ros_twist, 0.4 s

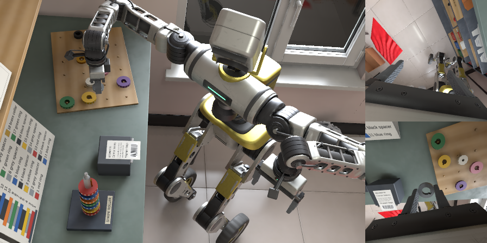R 304 -359 184, -1 0 -100, -58 -81 1, 38. L 260 338 285, 0 0 -100, 0 -100 0, 110. Base. Camera 917 488 1323, -50 -37 -78, -69 72 9

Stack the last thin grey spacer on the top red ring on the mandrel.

right_twist: {linear: {x: 0.164, y: 0.167, z: 0.058}, angular: {x: 0.00, y: 0.01, z: -0.64}}
right_gripper: {position: 0.000}
left_twist: {linear: {x: 0.000, y: 0.000, z: 0.000}, angular: {x: 0.00, y: 0.00, z: 0.00}}
left_gripper: {position: 0.110}
cmd_vel: {linear: {x: 0.000, y: 0.000}, angular: {z: 0.000}}
